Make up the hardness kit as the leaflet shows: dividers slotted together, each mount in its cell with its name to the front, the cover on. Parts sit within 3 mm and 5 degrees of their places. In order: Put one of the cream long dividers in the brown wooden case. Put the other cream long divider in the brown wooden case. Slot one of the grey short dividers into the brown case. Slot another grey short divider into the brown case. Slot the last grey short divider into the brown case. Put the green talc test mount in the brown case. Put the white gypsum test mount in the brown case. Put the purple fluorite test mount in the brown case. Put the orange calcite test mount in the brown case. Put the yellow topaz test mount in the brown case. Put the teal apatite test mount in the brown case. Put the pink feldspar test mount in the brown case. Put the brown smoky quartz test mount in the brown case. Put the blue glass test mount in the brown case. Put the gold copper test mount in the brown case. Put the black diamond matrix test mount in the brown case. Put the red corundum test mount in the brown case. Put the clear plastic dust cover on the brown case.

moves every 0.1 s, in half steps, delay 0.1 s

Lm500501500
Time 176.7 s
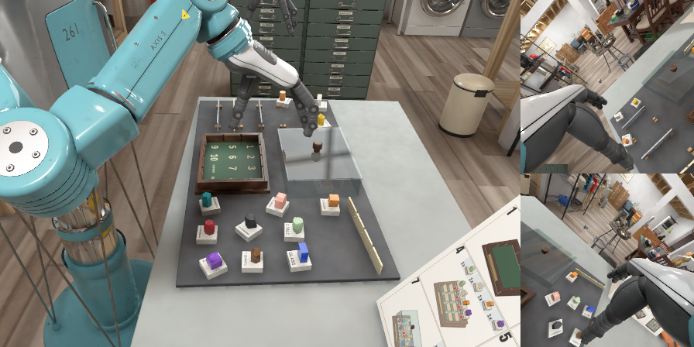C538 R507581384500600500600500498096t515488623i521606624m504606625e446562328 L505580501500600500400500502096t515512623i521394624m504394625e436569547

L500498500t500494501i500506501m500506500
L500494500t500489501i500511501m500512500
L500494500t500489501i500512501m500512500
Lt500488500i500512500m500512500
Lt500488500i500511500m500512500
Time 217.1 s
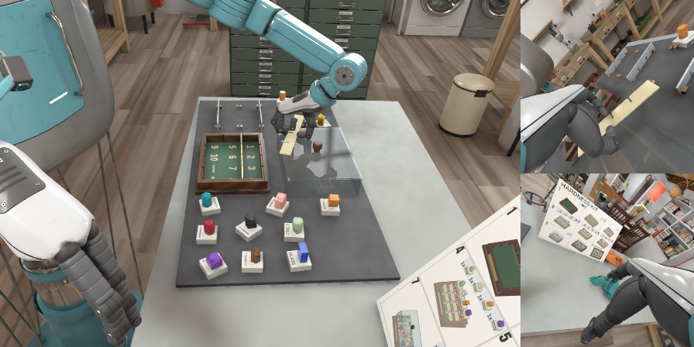C538 R464572299500600500586500450096t515488623i521606624m504606625e387562286 L521631452497600501597503475013t517473606i518435608m507456565e487556465

Lt499504500i499496500
Lt499506500i498491500m500501504
Lt500503500i499491499m500500506
Li499493499m500501507
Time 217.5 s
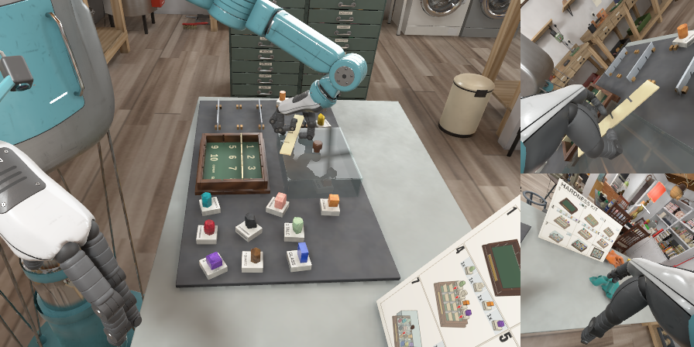C538 R464572299500600500586500450096t515488623i521606624m504606625e387562286 L521631452497600501597503475021t516478606i517429608m507456567e487556465

Li500498499m500500505
L500488500i500502500m500500503
L500468500m500500502
L500452500
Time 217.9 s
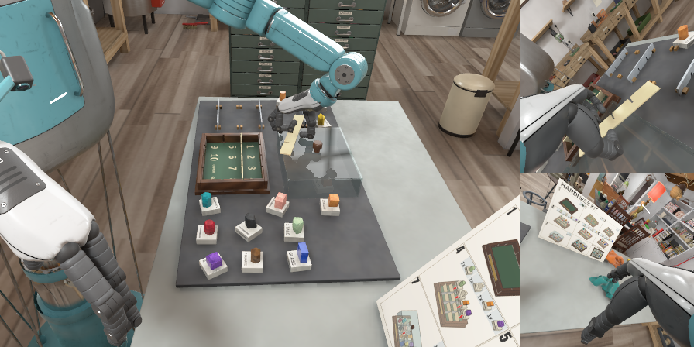C538 R464572299500600500586500450096t515488623i521606624m504606625e387562286 L521629452498600501597503475023t516479606i516426607m507456573e487555465

L502446501i500501500
L500458500e505474522
L500478500
hold
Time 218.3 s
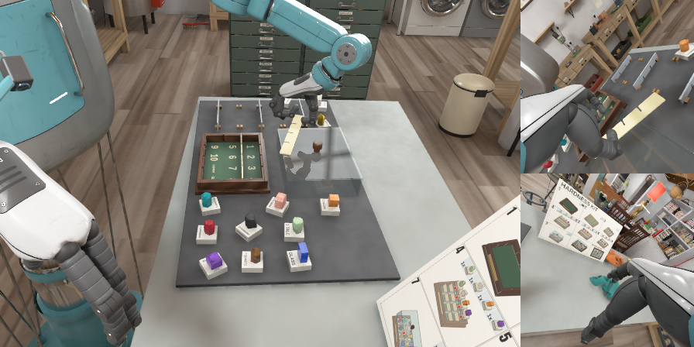C538 R464572299500600500586500450096t515488623i521606624m504606625e387563286 L522619452498600501597502475022t516478606i517427607m507457574e487550472

hold
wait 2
Lt501502504i500497506m499500505
Lt502510513i500487515m499499521
Lt501522517i501475516m498471544
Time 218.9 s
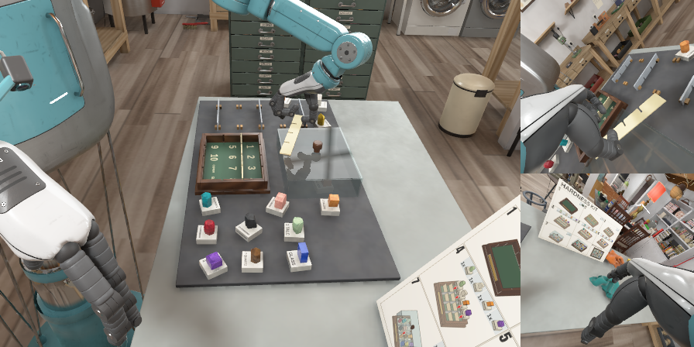C538 R464572299500600500586500450096t515488623i521606624m504606625e387563286 L522619452498600501597503475026t517481611i516422615m506458581e488550472

Lt499529512i503472509m498445544
Lt499524504i505482502m499447528
Lt498513500m500465509
Lt498505499i502498500m500482500
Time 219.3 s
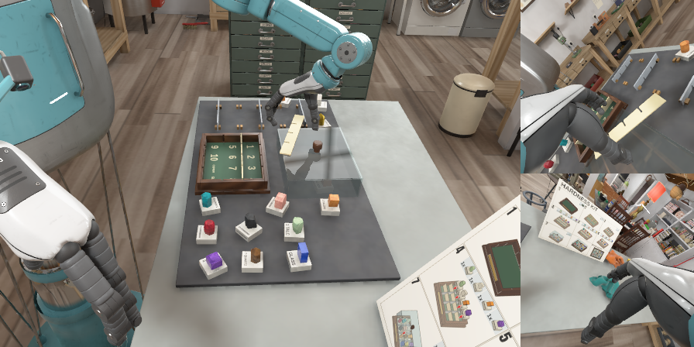C538 R464572299500600500586500450096t515488623i521606624m504606625e387563286 L522619452497600501597503475096t517511623i520395624m504403626e488550472

hold
Lm500495499
L500490500498500499500t500495501i500510501m500506500
L499466502498500496500t500489501i500512501m500512500e501478524
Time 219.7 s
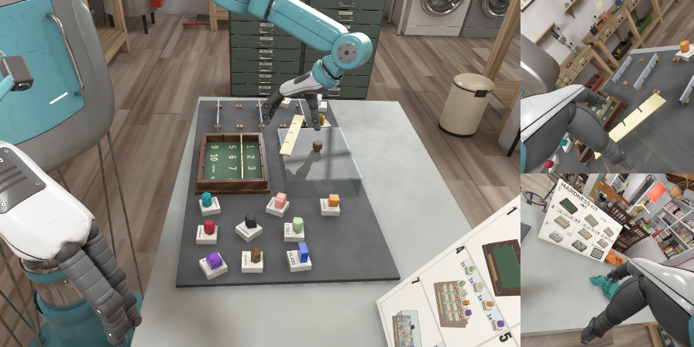C538 R464572299500600500586500450096t515488623i521606624m504606625e387563286 L522619452498600501597502475096t515511623i521396625m504395625e487550472

L499448504498500493500t500485501i500513501m500512500e498466540
L496442507496500489500t500487500i500512500m500512500e493464549
L494454510495500485500t500488500i500512500m500512500
L493474515494500479500t500487500i500511500m500512500
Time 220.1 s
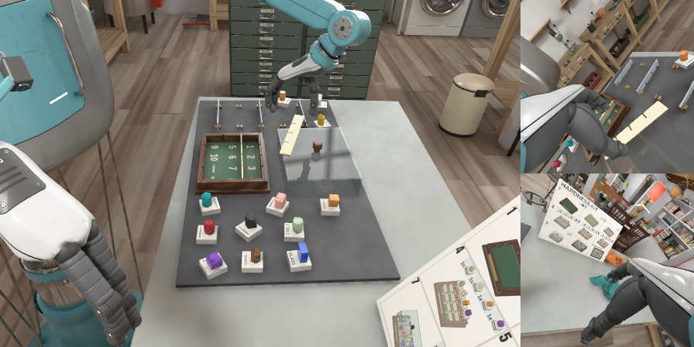C538 R464572299500600500586500450096t515488623i521606624m504606625e387562286 L521608454506600498597494475067t515494624i521414625m504411625e486543482

L492496519494500474500t500487500i500512500m500512500
L490502521492500469500t500489500i500512500m500512500
L488502524490500465500t500490500i500512500m500512500
L486500525488500461500t500491500i500505500m500507500
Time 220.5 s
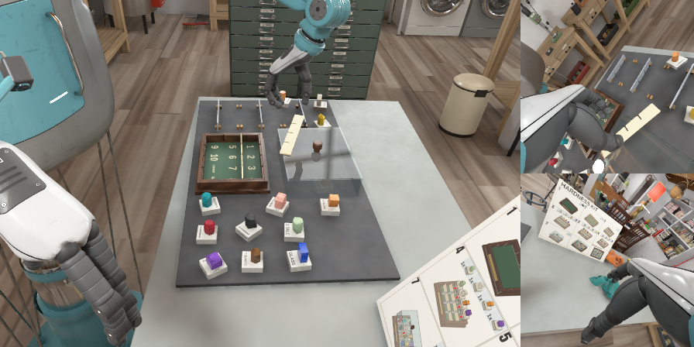C538 R464572299500600500586500450096t515488623i521606624m504606625e386562286 L520607458528596493593471476038t515480624i521428625m504426625e478538496

L488500527488500461500t500498500i500505500m500505500
L489502525488500461500t500497500m500503500
L489504525488500461500m500501500
L489504525488500461500t501490498i500506498m500503499
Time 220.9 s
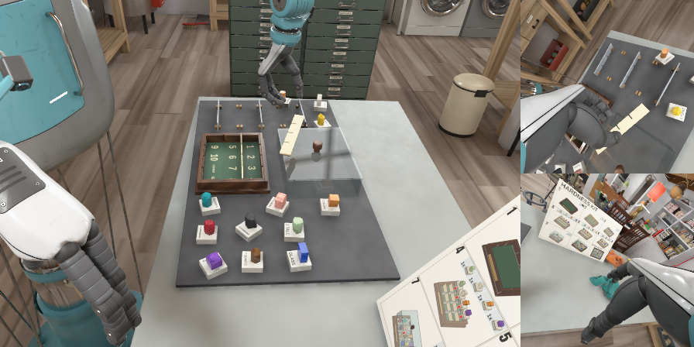C538 R464572299500600500586500450096t515488623i521606624m504606625e386562286 L519607462551585487582447478029t515476625i521433625m504431625e470531506

L489504525488500461500t500499500i500501500m500501500
L489504525490500460500t499500500i500499500
L489504525490500460500t499503501
L489504525488500461500
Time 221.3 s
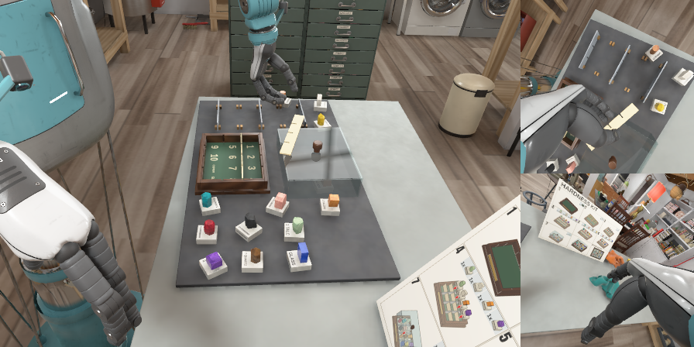C538 R464572299500600500586500450096t515488623i521606624m504606625e386562286 L517607467574565482563424483025t515473624i521434625m504433625e460520513

L491504523490500463500
L490504521490500465500
L491504516492500469500
L494504516492500475500
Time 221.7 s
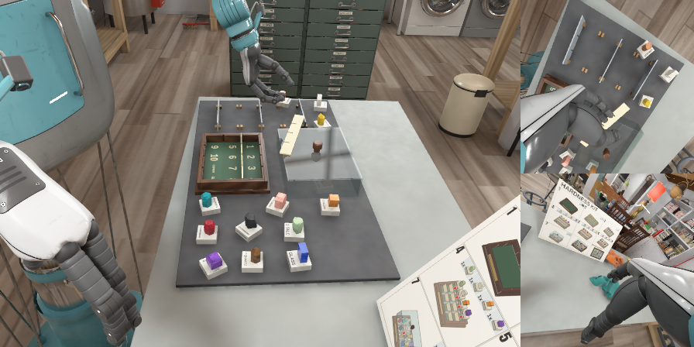C538 R464572299500600500586500450096t515488623i521606624m504606625e386562286 L516608472588542478541409490026t515474625i521433625m504432625e455514516

L497506513494500479500
L498514509497500485500
L499530504498500490500
L500556503500500494500
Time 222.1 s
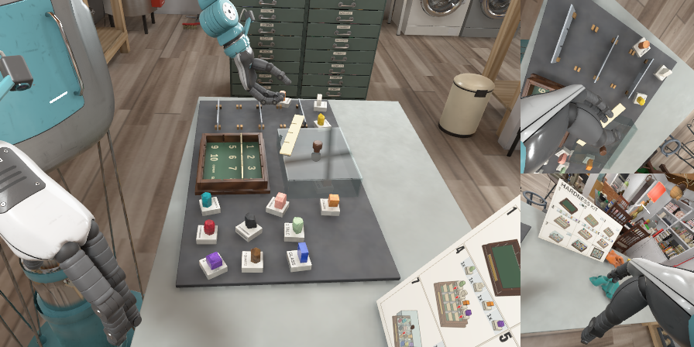C538 R464572299500600500586500450096t515488623i521606624m504606625e386562286 L515611474593529477528404493026t515474625i521433625m504432625e454517517

L499568502500500497500
L500562500
L500542500
L500520500
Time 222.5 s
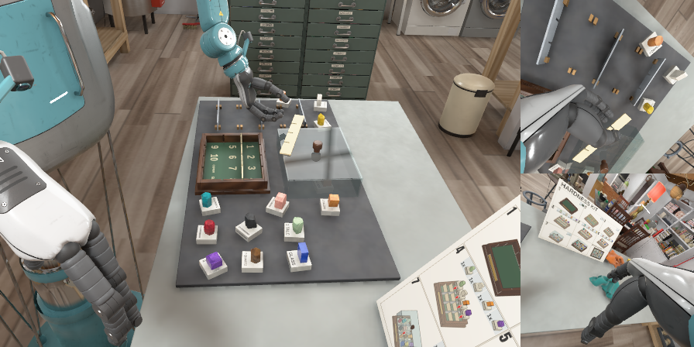C538 R464572299500600500586500450096t515488623i521606624m504606625e386562286 L515623474593527477526404493026t515474625i521433625m504432625e459525514

hold
hold
hold
L506508500
L511516499
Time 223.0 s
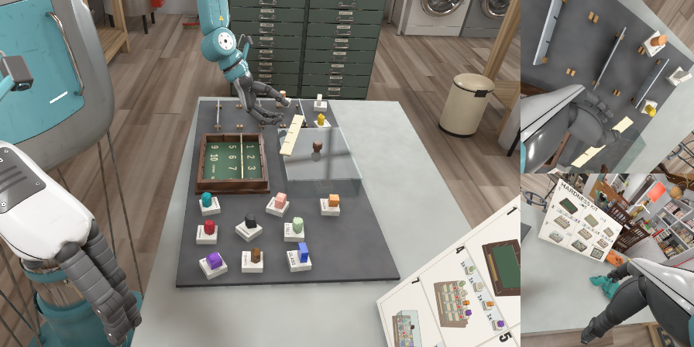C538 R464572299500600500586500450096t515488623i521606624m504606625e386562286 L515624474593528477527404493026t515474625i521433625m504432625e460526513

L514518499
L514516499
L517512496
L521508494
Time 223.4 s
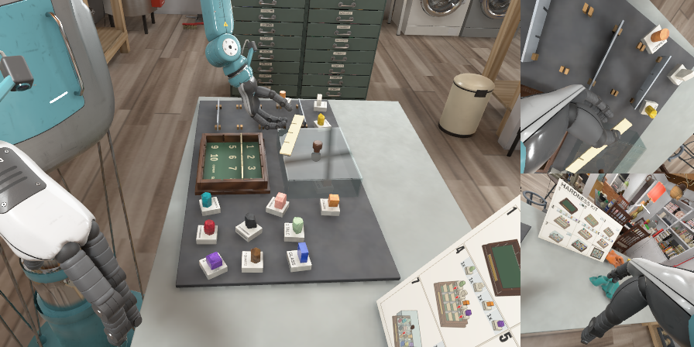C538 R464572299500600500586500450096t515488623i521606624m504606625e386562286 L518627474593528477527404493026t515474625i521433625m504432625e462528512

L522506495
L521506494
L517504496
L510502498
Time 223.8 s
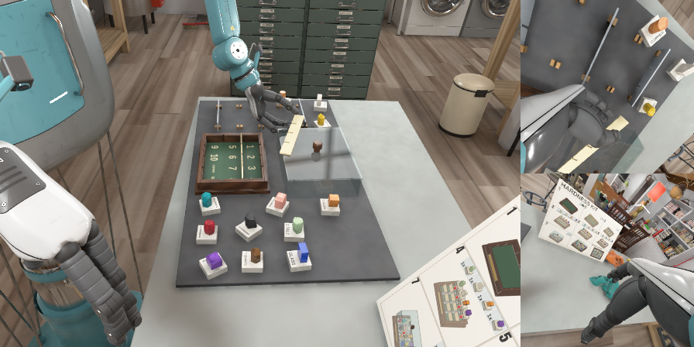C538 R464572299500600500586500450096t515488623i521606624m504606625e386562286 L523628473593528477527404493026t515474625i521433625m504432625e464531511

L504502498
hold
L500500500
Lt500496500i500502500m500503500
Lt500494500i500504500m500505500
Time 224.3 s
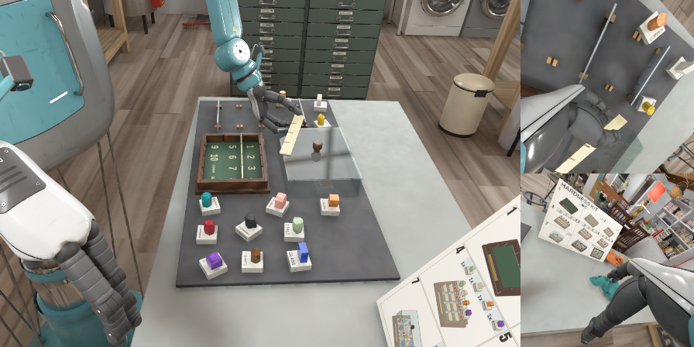C538 R464572299500600500586500450096t515488623i521606624m504606625e386562286 L523629473593528477527404493026t515474625i521433625m504433625e464531510

L500500500t500494500m500505500
Li500504500m500505500
Lt500497499i500501500m500501500
Lt501493498i500504499m500502499
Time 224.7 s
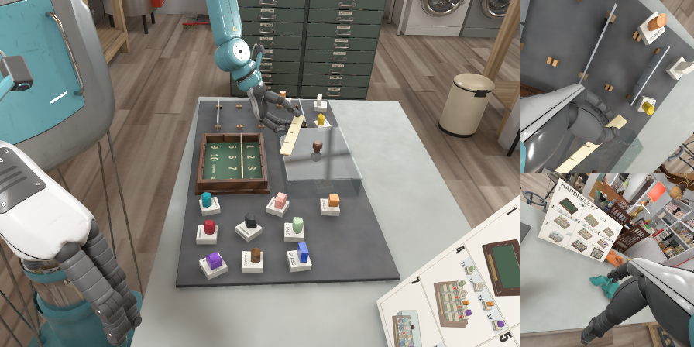C538 R464572299500600500586500450096t515488623i521606624m504606625e386562286 L523629473593528477527404493015t515468625i521438625m504439625e464531510

Lt500497500i500504500m500503500
L500498500t500498500m500505500
L500496500t499499501i500503501
Lt500497500i500504500m500505500
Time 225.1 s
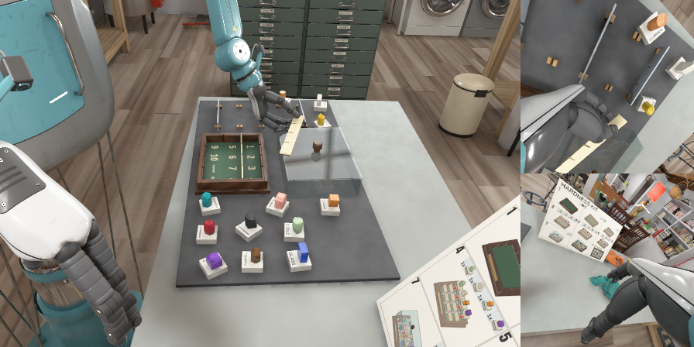C538 R464572299500600500586500450096t515488623i521606624m504606625e386562286 L523628473593528477527404493007t515464624i521441625m504442625e464531510

Lt500497500i500505500m500505500
Lt500496500i500506500m500505500
Lt500499500i500505500m500501500
Lt500497499i500501499m500501499
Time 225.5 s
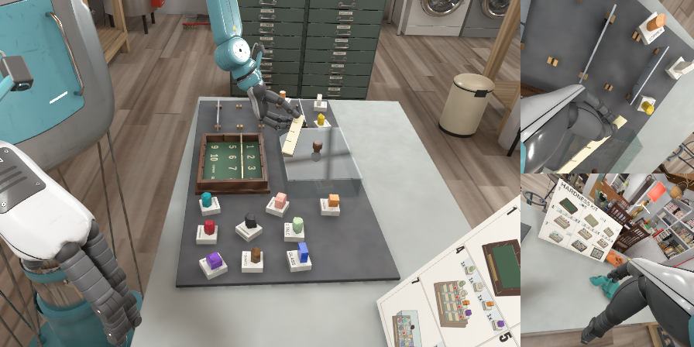C538 R464572299500600500586500450096t515488623i521606624m504606625e386562286 L523628473593528477527404493001t515462624i521446626m504446626e464531510

Lt501493497i500502498m500502498
hold
L500490500t501493498i500504499m500503499
L500474500
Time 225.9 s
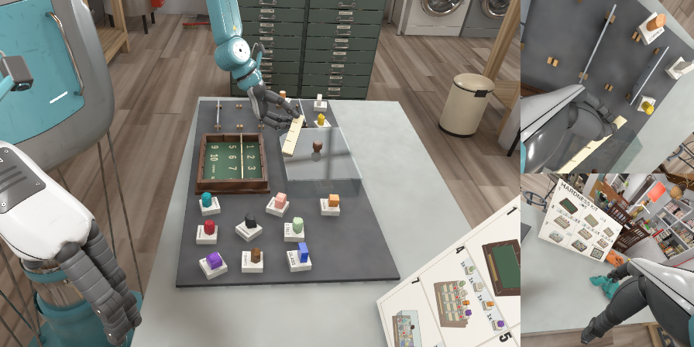C538 R464572299500600500586500450096t515488623i521606624m504606625e386562286 L523628473593528477527404493000t515461624i521446625m504446625e464530511

L500462500
L498460499
L500468500
L500484500
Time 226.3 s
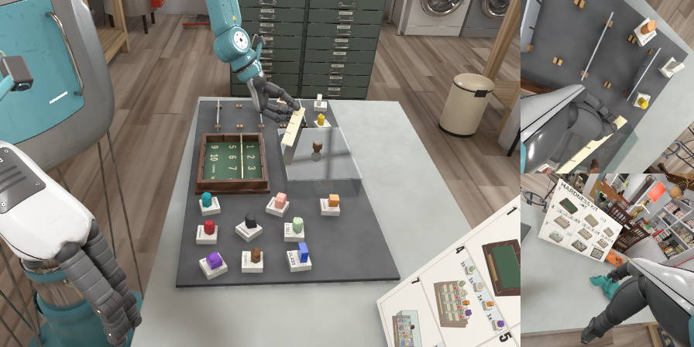C538 R464572299500600500586500450096t515488623i521606624m504606625e386562286 L523621473593528477527404493000t515461624i521447626m504447625e461525513

L501496498
hold
hold
L500494500
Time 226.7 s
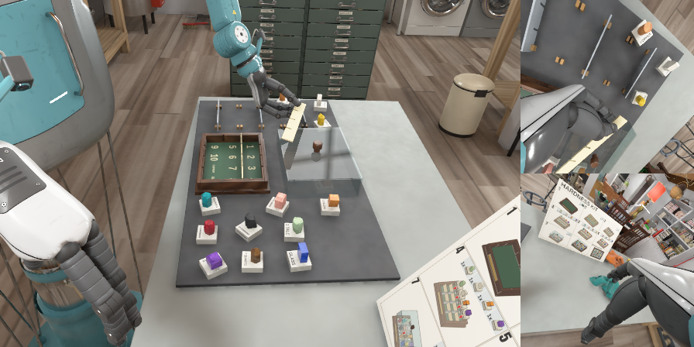C538 R464572299500600500586500450096t515488623i521606624m504606625e386562286 L523619473593528477527404493000t515461624i521447626m504447625e460525513

L500488500
L500484500
L500486500
L490490497502498510500
